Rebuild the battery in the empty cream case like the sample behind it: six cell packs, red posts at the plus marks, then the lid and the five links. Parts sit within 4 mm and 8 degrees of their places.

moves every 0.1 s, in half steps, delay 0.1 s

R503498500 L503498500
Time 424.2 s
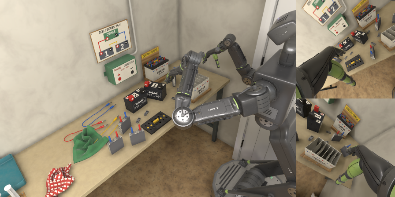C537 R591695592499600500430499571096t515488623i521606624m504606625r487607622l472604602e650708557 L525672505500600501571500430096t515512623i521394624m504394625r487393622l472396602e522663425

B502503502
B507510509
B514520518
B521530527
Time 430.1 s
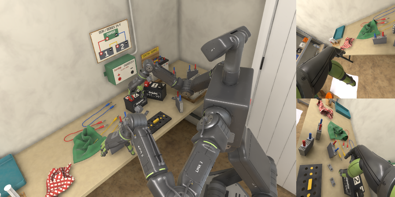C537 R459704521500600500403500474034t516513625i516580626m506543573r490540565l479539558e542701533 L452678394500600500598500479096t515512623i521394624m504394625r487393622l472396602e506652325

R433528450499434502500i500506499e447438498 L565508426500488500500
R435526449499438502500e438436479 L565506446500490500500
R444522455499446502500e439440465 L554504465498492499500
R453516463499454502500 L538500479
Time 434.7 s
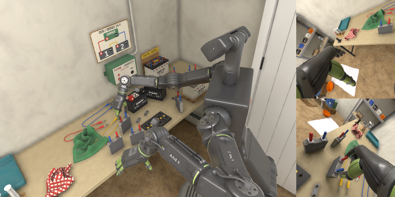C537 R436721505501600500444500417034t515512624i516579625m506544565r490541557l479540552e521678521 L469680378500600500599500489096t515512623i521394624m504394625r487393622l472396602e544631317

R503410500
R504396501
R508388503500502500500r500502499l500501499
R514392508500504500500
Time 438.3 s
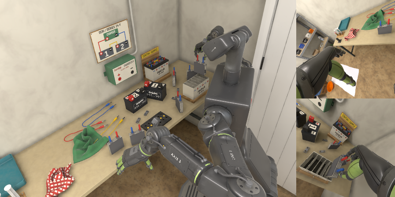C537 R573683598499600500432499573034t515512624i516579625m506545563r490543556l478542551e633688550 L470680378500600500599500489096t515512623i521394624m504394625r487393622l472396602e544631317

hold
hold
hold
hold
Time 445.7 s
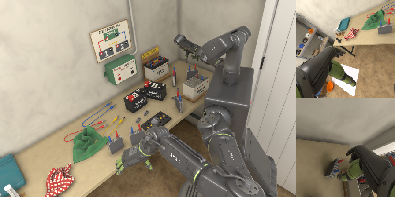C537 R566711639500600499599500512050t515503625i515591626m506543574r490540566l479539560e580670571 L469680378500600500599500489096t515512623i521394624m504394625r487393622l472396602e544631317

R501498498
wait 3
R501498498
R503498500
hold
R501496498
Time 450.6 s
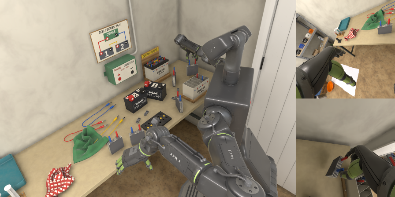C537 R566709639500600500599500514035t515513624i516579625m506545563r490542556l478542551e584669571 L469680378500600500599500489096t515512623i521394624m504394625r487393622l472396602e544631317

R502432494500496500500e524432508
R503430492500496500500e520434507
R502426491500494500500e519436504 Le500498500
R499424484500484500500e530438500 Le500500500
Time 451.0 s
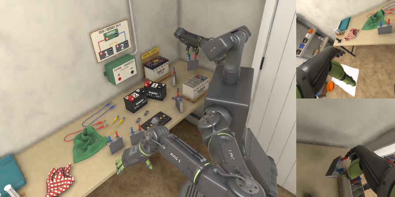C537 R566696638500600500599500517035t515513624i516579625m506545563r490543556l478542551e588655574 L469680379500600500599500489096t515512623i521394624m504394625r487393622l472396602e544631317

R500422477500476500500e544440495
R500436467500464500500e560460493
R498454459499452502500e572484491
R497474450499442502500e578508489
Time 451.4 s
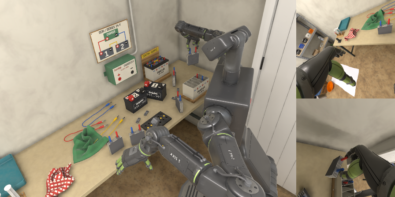C537 R566683634500600500594499534035t515513624i516579625m506545563r490543556l478542551e598643573 L469680378500600500599500489096t515512623i521394624m504394625r487393622l472396602e544631317

R495486444500436500500
R494492441500432500500
R494494438499430502500
R494496438499428502500
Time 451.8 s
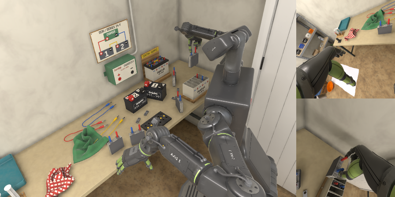C537 R566680623500600500569500573035t515513624i516579625m506545563r490543556l478542551e615648570 L469680378500600500599500489096t515512623i521394624m504394625r487393622l472396602e544631317

R494498438500428500500
R494498438500428500500e556544469
R494498438497428500500
R493498440497430500500
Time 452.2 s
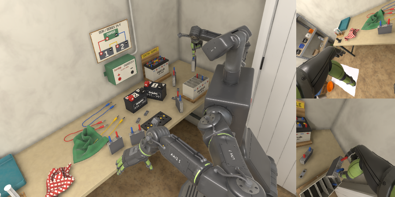C537 R565681610500600501522499598035t515513624i516579625m506545563r490543556l478542551e629657564 L469680378500600500599500489096t515512623i521394624m504394625r487393622l472396602e544631317

R494498441499430502500
R495498444499432502500e539538464
R495498446499436502500e532538467
R494498451499442502500e523530472
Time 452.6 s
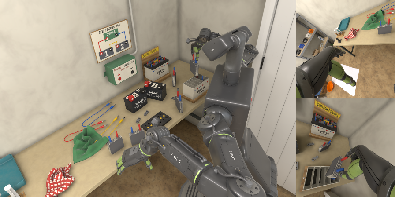C537 R564682597500600500470500595035t515513624i516579625m506545563r490543556l478542551e639665556 L470680378500600500599500489096t515512623i521394624m504394625r487393622l472396602e544631317

R496498459500452500500e516522479
R496496469500464500500
R496496479500476500500
R497494488498486499500
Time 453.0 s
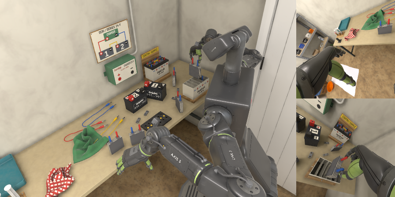C537 R563683589500600501438499578035t515513624i516579625m506545563r490543556l478542551e643670551 L470680378500600500599500489096t515512623i521394624m504394625r487393622l472396602e544631317

R498494493497492500500
hold
R498494499500500500500
Rt503526495r500501500
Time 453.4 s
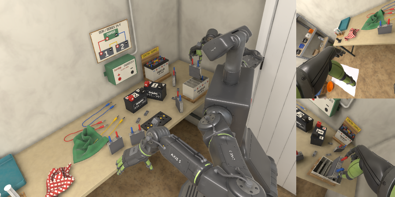C537 R563683587500600500432500573035t515513624i516579625m506545563r490543556l478542551e643671550 L470680378500600500599500489096t515512623i521394624m504394625r487393622l472396602e544631317

hold
hold
hold
hold
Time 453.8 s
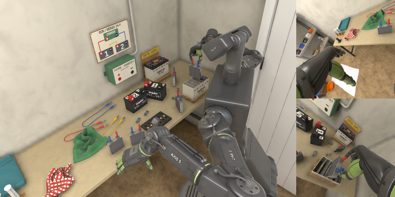C537 R563683587500600500432500574035t516513624i516579625m506545563r490543556l478542551e643671550 L470680378500600500599500489096t515512623i521394624m504394625r487393622l472396602e544631317

R497496498
hold
hold
hold
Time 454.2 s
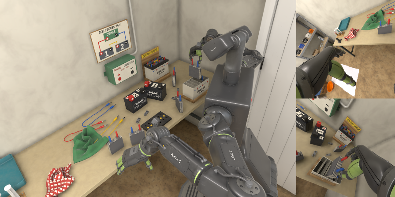C537 R562683587500600500432500574035t516513625i516579625m506545563r490543556l478542551e643671550 L470680378500600500599500489096t515512623i521394624m504394625r487393622l472396602e544631317

R498498499
R498506499
R500518497
R500526497500502500500
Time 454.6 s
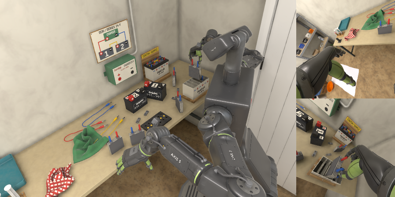C537 R562684587500600500432500574035t516513625i516579625m506545563r490543556l478542551e644671550 L470680378500600500599500489096t515512623i521394624m504394625r487393622l472396602e544631317

R500530497e510512487
R498528499e506514489
R498520499
R498512499
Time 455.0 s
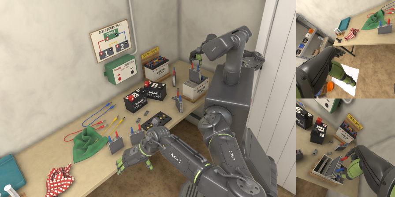C537 R563692587500600499433500574035t516513625i516579625m506545563r490543556l478542551e645673547 L470680378500600500599500489096t515512623i521394624m504394625r487393622l472396602e544631317

R498504499
hold
hold
R498506499
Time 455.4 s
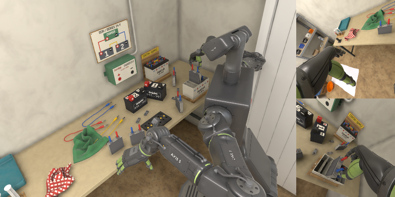C537 R563694587500600500433500574035t516513625i516579625m506545563r490543556l478542551e646674546 L470680378500600500599500489096t515512623i521394624m504394625r487393622l472396602e544631317

R498522499
R500544497
R498562496e512514481
R497576498e510518480
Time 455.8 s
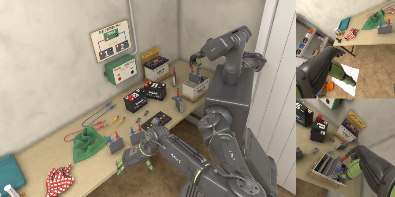C537 R562700587500600500433500574035t516513625i516579625m506545563r490543556l478542551e647674545 L470680378500600500599500489096t515512623i521394624m504394625r487393622l472396602e544631317

R498580499e509516482
R500568497e508510486
R500550497e504508491
R498526499
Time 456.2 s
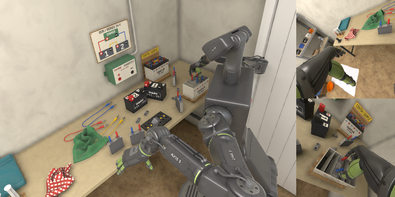C537 R562717587500600499433500574035t516513624i516579625m506545563r490543556l478542551e649677541 L470680378500600500599500489096t515512623i521394624m504394625r487393622l472396602e544631317

R498508499
R498498499
hold
hold
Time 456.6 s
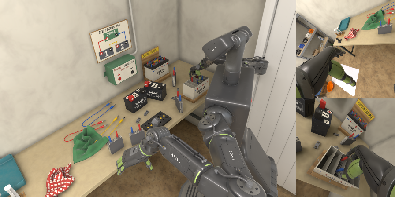C537 R562721587500600500433500574035t516513624i516579625m506545563r490543556l478542551e650678540 L470680378500600500599500489096t515512623i521394624m504394625r487393622l472396602e544631317

R497500500t501513498i501487498
Rt499500500i500500501
R497496500t500498500i500503500
Rt500497500i500504500
R498496499t500492500i500510500m500499503r500499502l500499501
R498496499t501491500m500499506r500500504l501498505
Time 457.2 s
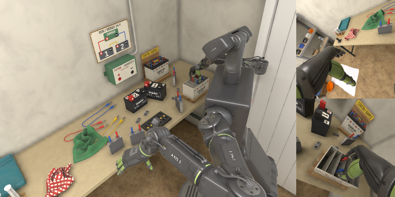C537 R562721587500600500433500574040t515509624i515582626m506545563r490543556l478542551e649678540 L470680378500600500599500489096t515512623i521394624m504394625r487393622l472396602e544631317

R500492500t500495500m500500506r500499504l500499503
R499486502t500499500m500500506r500497504l501499505
R497476500m500499505r500498504l500499504
R496464499t500501500m500499504r500499505
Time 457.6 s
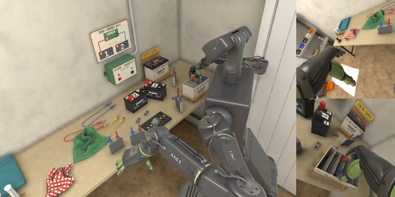C537 R562719587500600500433500574051t515502624i515590626m506545570r490541561l478540555e649677541 L470680378500600500599500489096t515512623i521394624m504394625r487393622l472396602e544631317

R491456496500502500500l500500502e492496511
R482454491501506498500e486496519
R464462481501512498500m500500501l501500501e474488535
R446474469500516500500e463476550
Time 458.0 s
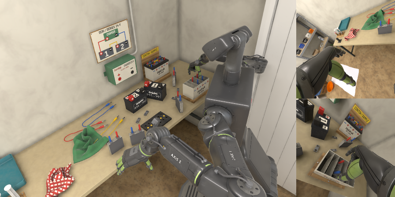C537 R561711586500600500435500576050t515502624i515590626m506544574r490540566l478540559e648676543 L470680378500600500599500489096t515512623i521394624m504394625r487393622l472396602e544631317

R424488458500522500500
R410498450500528500500e416418592
R409506437500532500500e385392597
R415510427500532500500
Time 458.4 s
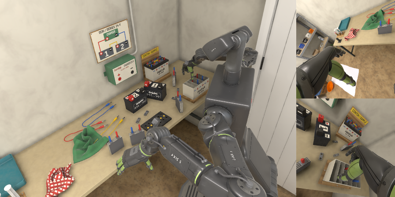C537 R546708577500600500447500585050t515502624i515590626m506543574r490540566l479539559e635665558 L470680378500600500599500489096t515512623i521394624m504394625r487393622l472396602e544631317

R431512416500532500500e349418565 Le500500500
R447510411500528500500
R466510415499522502500
R483504430499518502500
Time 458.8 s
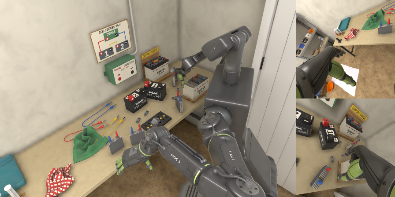C537 R531710560501600500468500595050t515502624i515590626m506544574r490540566l479539559e605647572 L469680378500600500599500489096t515512623i521394624m504394625r487393622l472396602e544631317

R495502449499514502500
R498500469500508500500
R501500486
hold
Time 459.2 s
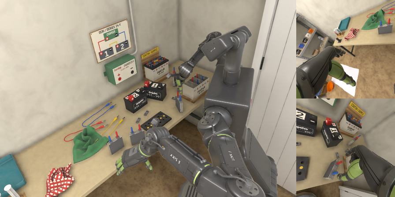C537 R528711548500600501478499597050t515502624i515590626m506544574r490540566l479539559e588644573 L469680378500600500599500489096t515512623i521394624m504394625r487393622l472396602e544631317

hold
hold
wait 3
R500498503
hold
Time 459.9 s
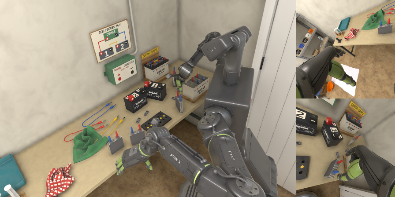C537 R529711547500600500478500597050t515502624i515590626m506544574r490540566l479539559e588644573 L469680378500600500599500489096t515512623i521394624m504394625r487393622l472396602e544631317

hold
hold
R503506500t500502500i500499500
R504514498t500511500i500491500m500500498r500500499l500500499
R504526498500498500500t500504500i500498500m500500499r500500501l500499500
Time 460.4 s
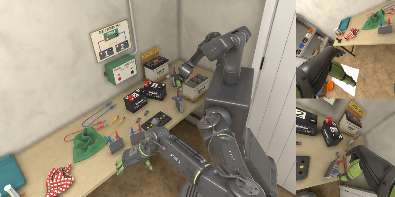C537 R529712548500600500478500598048t515504624i515589626m506544574r490540566l479539559e588645574 L469680378500600500599500489096t515512623i521394624m504394625r487393622l472396602e544631317

R503532500t500512500i500489500m500500498r500500498l500500499e490504500
R503536500t500497500i500503500m500500501r500500501l500500501
R501534498
R501528498t500493499i500506499r500500501
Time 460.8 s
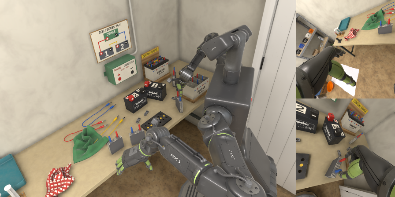C537 R529720547500600500477500597039t515510625i515584626m506543573r490540566l478539559e586646574 L469680378500600500599500489096t515512623i521394624m504394625r487393622l472396602e544630317

R500516500t500497500
hold
R502500501
hold
hold
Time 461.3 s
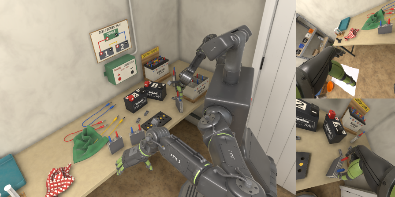C537 R529723547500600500477500597045t515505625i515588625m506544574r490540566l478539560e585648574 L469680378500600500599500489096t515512623i521394624m504394625r487393622l472396602e544630317

Rt500504500i500494500
hold
Ri500494500
Rt500503500i500494500
Rt500503500
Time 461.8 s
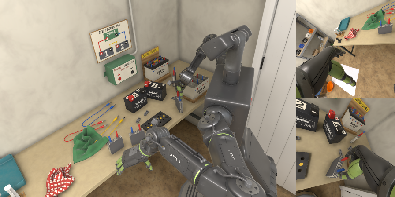C537 R529723547500600500477500597039t515509625i515582625m506544574r490540566l478539560e585648574 L469680378500600500599500489096t515512623i521394624m504394625r487393622l472396602e544630317

Rt500503500i499500500
Rt500502500i500497500l501500499
Rt500506500i501492500m500500498r500500498l501500498
Rt500509499i501489499m500500497r500500497l501500497
Rm500500497r500500497
Rt501510499i501488499m500500497r500500497l501500497
Ri501489499m500500497r500500497
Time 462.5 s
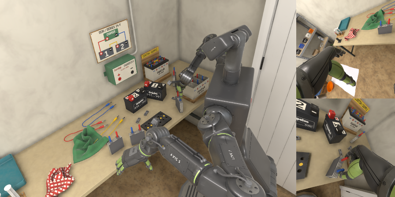C537 R529723547500600500477500597036t515511624i515579625m506544571r490540563l479539557e585648574 L469680378500600500599500489096t515512623i521394624m504394625r487393622l472396602e544630317

Rm500500497r500500497l500500498
Rt500513499i501487498m500500497r500500497l500500498
Rt501521497i502479496m500500497l500501498
Rt502526496i503475495m500500497r500501498l500501498
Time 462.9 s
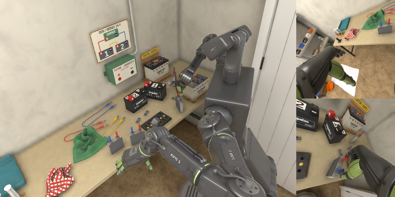C537 R529723547500600500477500597036t515510624i515578625m506544567r490540559l479539554e585648574 L469680378500600500599500489096t515512623i521394624m504394625r487393622l472396602e544630317

Rt502527496i503475495m500500497r500501498
R499496502m500501498l500501499
R499490502r500501499l500501499
R500480503
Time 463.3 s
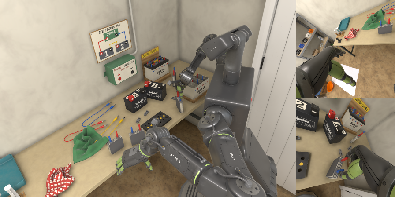C537 R529723547500600500477500597035t515510624i515577625m506544564r490541557l478541552e585648574 L469680378500600500599500489096t515512623i521394624m504394625r487393622l472396602e544630317

R500462500
R500442500i503475494m500501499r499501499l500501499
R501418498
R500402500
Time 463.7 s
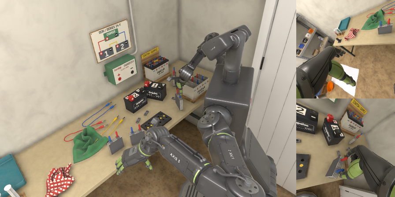C537 R529714548500600500477500597036t515511625i516578626m506545563r490542557l478542551e587646574 L469680378500600500599500489096t515512623i521394624m504394625r487393622l472396602e544630317

R503396502500498500500e531464496
R505396506500496500500
R512402517500490500500
R523416530500486500500
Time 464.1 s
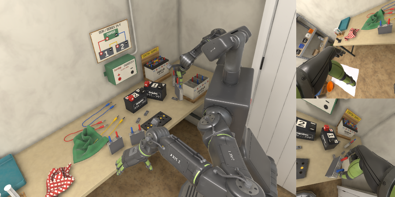C537 R530693548500600500474500597036t515511625i516578626m506546562r490542556l478542551e594639573 L469680378500600500599500489096t515512623i521394624m504394625r487393622l472396602e544631317

R535438546500478500500
R543458560498472499500
R550478570500466500500
R555492573500464500500
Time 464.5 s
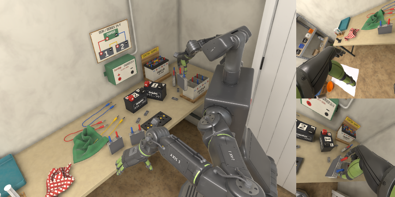C537 R538682559500600500458500591036t515511625i516578626m506546562r490542556l478542551e613646570 L469680378500600500599500489096t515512623i521394624m504394625r487393622l472396602e544631317

R553500569500466500500e593580449
R545502561500470500500e569570454
R530502543502476501500e544546465
R518500529503484500500
